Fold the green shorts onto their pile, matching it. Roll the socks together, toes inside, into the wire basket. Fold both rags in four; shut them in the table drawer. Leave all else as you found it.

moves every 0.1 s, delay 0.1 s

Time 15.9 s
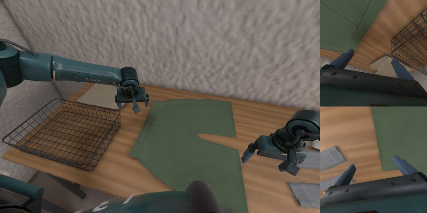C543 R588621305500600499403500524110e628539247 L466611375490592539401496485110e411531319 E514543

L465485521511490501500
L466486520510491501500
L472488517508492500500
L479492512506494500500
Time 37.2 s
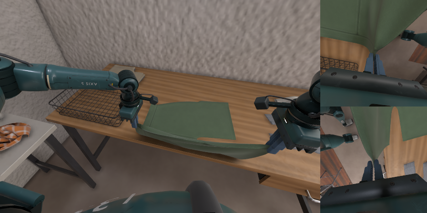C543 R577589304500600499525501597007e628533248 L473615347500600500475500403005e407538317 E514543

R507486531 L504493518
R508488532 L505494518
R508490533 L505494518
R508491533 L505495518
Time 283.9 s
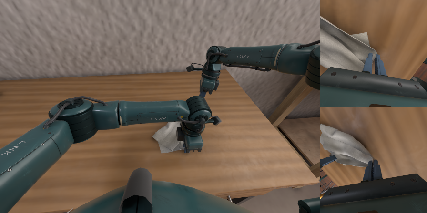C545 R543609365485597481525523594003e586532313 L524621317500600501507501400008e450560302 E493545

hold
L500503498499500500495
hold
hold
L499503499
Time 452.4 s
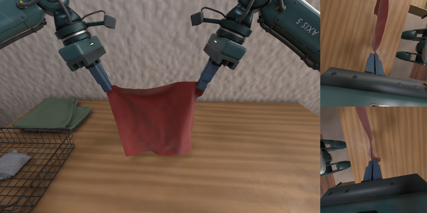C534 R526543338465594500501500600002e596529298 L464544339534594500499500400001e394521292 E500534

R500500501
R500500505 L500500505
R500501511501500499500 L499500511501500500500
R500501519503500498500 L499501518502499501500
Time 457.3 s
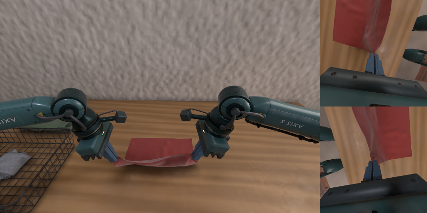C534 R526594319475597504500496600002e609550289 L463594319525597504499504400001e382539283 E500534

R504497523494501500500 L502497525494500501500
R505497525493501500500 L502498527493500501500
R505499525493501500500 L503499527493501500500
R505501525494501500500 L503501527494501500500
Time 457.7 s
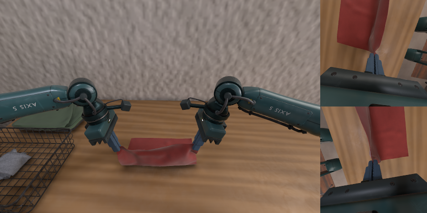C534 R527593328475597496502504600002e605550292 L464593329524597495499495400001e387539289 E500534

R506503525495501500500 L504503527495501501500
R506507524496500499500 L505508526496500502500
R507512523496500499500 L506512525496500501500
R506515522497501499500 L506516523497501501500
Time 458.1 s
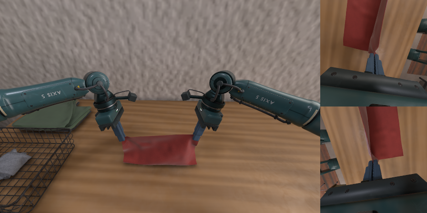C534 R530595338475596488502513599002e600550296 L466595340523596487498487401001e396540297 E500534

R505517521497501499500 L506517522497501501500
R504518520497501499500 L505518521497500502500
R504519520496500499500 L503518521497500501500
R503519520497500499500 L502519522497501501500
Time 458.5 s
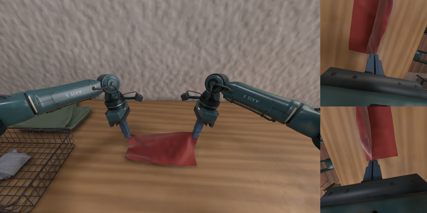C534 R532602347477596484504518598002e594552299 L468602349522596482497482402001e406544303 E500534

R502519519497501499500 L502520521497501501500
R501520519498501499500 L502521520498501501500
R501522518498500499500 L502522519498500501500
R500523517498500499500 L501523518498500501500
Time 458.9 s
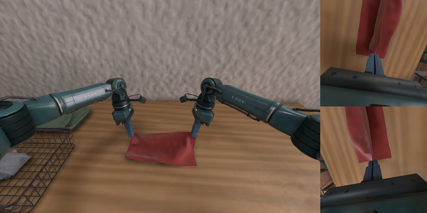C534 R533610355478595479504522597002e586555303 L469610358520595477496477403001e418548307 E500534

R501523515497500500500 L501522517498500501500
R501519512498501500500 L500519514499501501500
R500513508 L500514509499501501500
R500507504500500499500 L500507504
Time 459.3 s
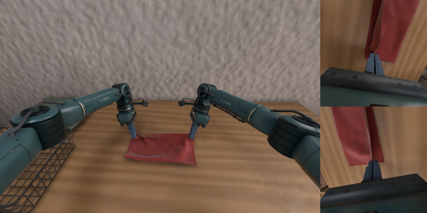C534 R533619361478594476505526596002e575557306 L469619364519595474496474404001e433553309 E500534

L500502501
hold
hold
hold
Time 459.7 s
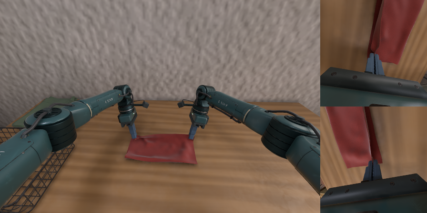C534 R533621362479595476505526596002e573558307 L469621365518595473496474404001e437554310 E500534

hold
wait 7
R500499501499500500500 L499500501499499498500
L499499501499499495500
R499498501499500500500 L499499501499498493500
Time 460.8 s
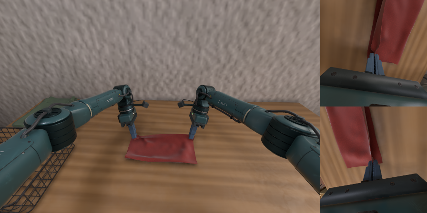C534 R533621363479595475505526596002e572558307 L469621366519594473496473404001e437554310 E500534

R500498501499500500500 L498498501499497491500
R500497501 L497498501498497490500
R500497501498500500500 L497498502498497490500
R500497502 L498497501499497490500
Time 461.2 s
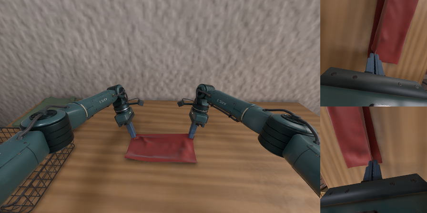C534 R533620363479594474505527596002e571557307 L468620366531591472496472404001e434556309 E500534

L498497501499497491500
R500498501499500500500 L497498501499498492500
L499499501499499494500
hold
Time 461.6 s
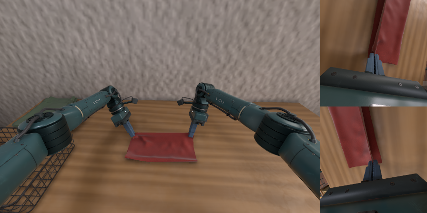C534 R533619364479594472505529596002e568556308 L468619366544585472496471404001e433557309 E500534

hold
L499500500
hold
hold
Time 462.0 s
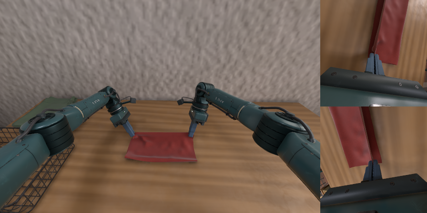C534 R533619364479594472504530595002e568556308 L468619367547584472495471405001e434557309 E500534

R501502500 L499501500500500501500
R501504501501500500500 L500503501501500502500
R501507502503500500500 L500506502503501504500
R502508503504500499500 L500508502504501505500
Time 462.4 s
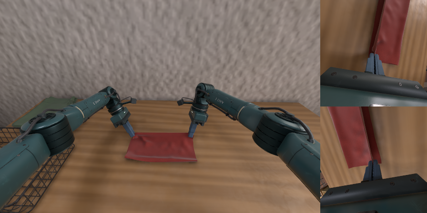C534 R533620364478594473504528596002e568557308 L468620367545585473496472404001e434558309 E500534

R501507502503500499500 L500507502504501504500
R501505502502500500500 L500505502502501503500
R501503501
hold
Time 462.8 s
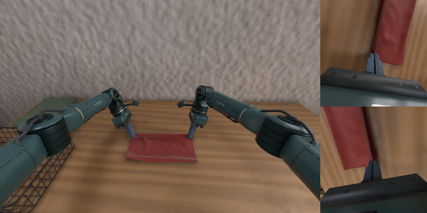C534 R533623365479595477504524597002e570558307 L468623368540588476495476403001e432558309 E500534

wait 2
L499500500
hold
R501500500500500500526 L499500500501500500526
hold
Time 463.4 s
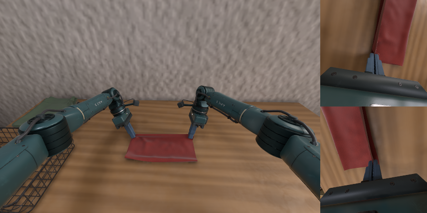C534 R533623365479595477504524597002e570558307 L468623368540588476495476403001e433558309 E500534

L500500500500500500500
hold
R499500500
hold
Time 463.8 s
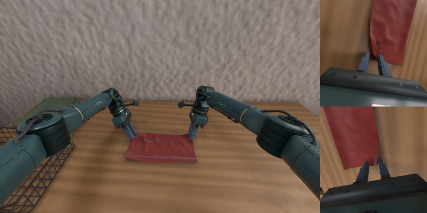C534 R534623365479595477504524597028e570558307 L467623368540589476496476403028e432558309 E500534

hold
hold
R500499504503500499500 L501499504503500502500
R500496508507500499505 L501497508507501503505
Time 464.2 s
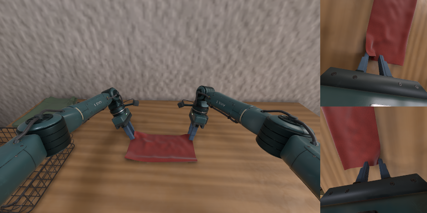C534 R534623365479595477504524597028e570558307 L468623368540589477496476403027e432558309 E500534

R502489509511500499500 L499490509511501505500
R504481507513500499511 L497482508513501506511
R505474503513500499500 L495475503513501506500
R505471499511501500503 L494471498511500504500
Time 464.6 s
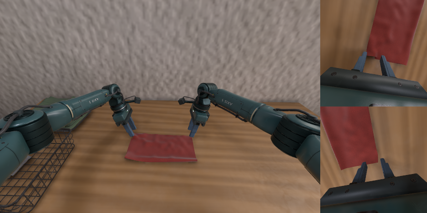C534 R534617368481598493505508600039e578556306 L467617372533594491495492400039e423554308 E500534

R502477496506507499500 L492473494507499503500e472480494
R499485495501513498500 L491479492502499503504
R495492494497516498500 L490483490
R493493494497517498505 L488485489500499502500
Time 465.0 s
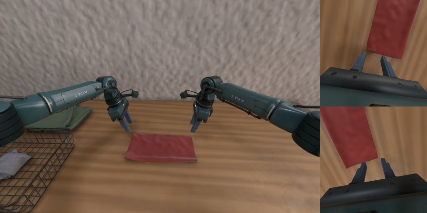C534 R535609367482598502517501599042e587552303 L464607369528596499496500400043e411546305 E500534

R490493494497517498500 L487486487500499502500
R488494494497517498503 L486487485500499503503
R487496494497517498500 L485489485
R486496494497517498500 L485490484499499502500
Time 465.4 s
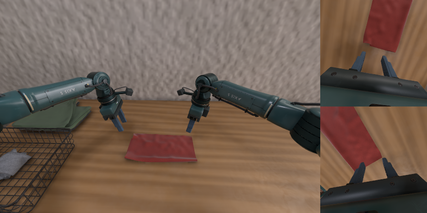C534 R531606364486599502541504591050e586551304 L458601364524597500498501400046e404543301 E500534

R485496494497517498500 L485491483499499502500
R485497494498517498505 L486491483500499503504
R486499494498517498500 L487492483
R487499494498517499500 L488492482499500502500
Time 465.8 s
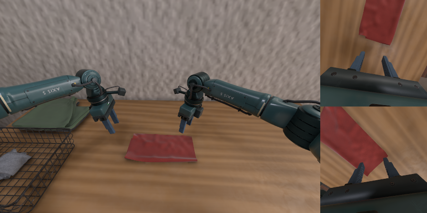C534 R525605362489599501562506578055e582550305 L452597357521598501499501400050e396540296 E500534

R487500495498517499500 L489492482499500502500
R487500495499517498500 L489493482500500503500
R486500495499517498500 L490494481
R486500495499518498500 L490494481500500502500
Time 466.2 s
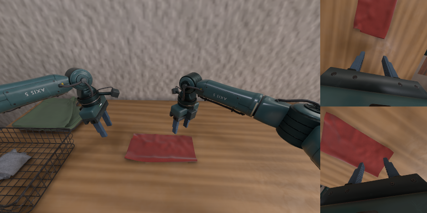C534 R519605359492600501580505560055e579550307 L447594349518598500499501400050e390538291 E500534

R485500494499518498500 L490493480499500502500
R485500494499517498503 L490493479499500502500
R485500495499517499500 L491494479500500502500
R485501495499517499500 L491495478500500502500
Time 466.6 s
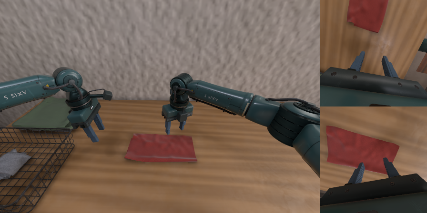C534 R513604357495600501593504538058e574549308 L443591341515599500500500400050e384537286 E500534

R484501495499517498500 L492495478500500502500e489495486
R484500494499517498500 L492495477500500502500e489495485
R483500494500517498500 L492496476499500502500e489495484
R484500495500517498500 L492498476499500502500e490500485
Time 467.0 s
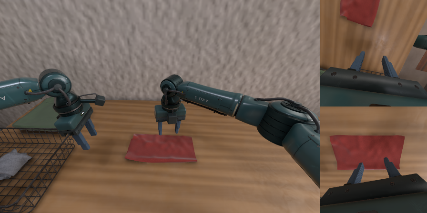C534 R506605355498600501599502513058e568550309 L439590331513599501500501400050e379535279 E500534

R486500496499514499500 L494498481500500502500e492501488
R490500497499510499500 L496499486e494498490
R495501498500505500500 L498500492e497500495
R498500500500502500500
